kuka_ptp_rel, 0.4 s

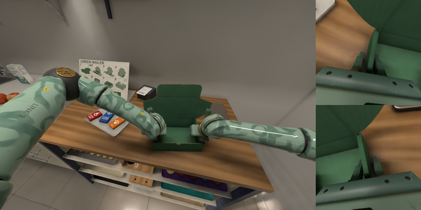R joints 85 36 -100 108 68 -77 97, 531 -123 23, 49 10 -87, 15 -99 -2, 28. L joints 105 19 -125 110 76 -78 137, 497 97 23, 49 8 -87, 16 -99 0, 28. Torso joints 334. Base. Head 11 39. Camera 149 16 502, 77 14 -63, 18 -98 0

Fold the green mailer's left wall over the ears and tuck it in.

R: PTP_REL {A1 1.29, A2 -2.85, A3 -1.63, A4 -0.51, A5 1.68, A6 -7.26, A7 2.54}
L: PTP_REL {A1 1.11, A2 -4.02, A3 -1.08, A4 -2.27, A5 6.26, A6 -4.50, A7 -0.69}
